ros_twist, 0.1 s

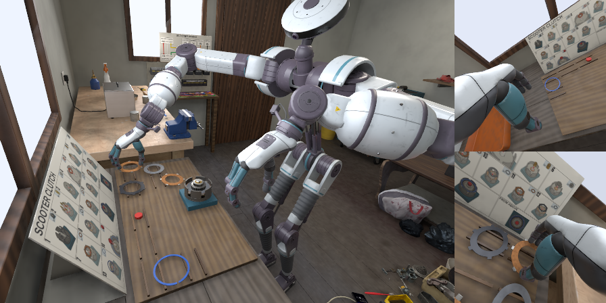R 771 -305 79, 1 0 -100, 99 -11 1, 74, tips 22 10 153, 30 102 154, 6 106 155. L 600 343 285, 0 0 -100, -100 0 0, 86, tips 21 -5 153, 30 -111 154, 5 -111 154. Base. Camera 953 734 647, -51 -74 -44, -84 53 8

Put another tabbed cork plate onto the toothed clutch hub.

right_twist: {linear: {x: -0.096, y: 0.147, z: 0.041}, angular: {x: 0.00, y: 0.00, z: 0.00}}
right_gripper: {position: 0.059}
right_thumb: {thumb_x: 0.000, thumb_y: 0.000, thumb_z: 0.000}
right_index: {index_x: 0.000, index_y: 0.000, index_z: 0.000}
right_middle: {middle_x: 0.000, middle_y: 0.000, middle_z: 0.000}
left_twist: {linear: {x: 0.000, y: 0.000, z: 0.000}, angular: {x: 0.00, y: 0.00, z: 0.00}}
left_gripper: {position: 0.086}
left_thumb: {thumb_x: 0.000, thumb_y: 0.000, thumb_z: 0.000}
left_index: {index_x: 0.000, index_y: 0.000, index_z: 0.000}
left_middle: {middle_x: 0.000, middle_y: 0.000, middle_z: 0.000}
cmd_vel: {linear: {x: 0.000, y: 0.000}, angular: {z: 0.00}}
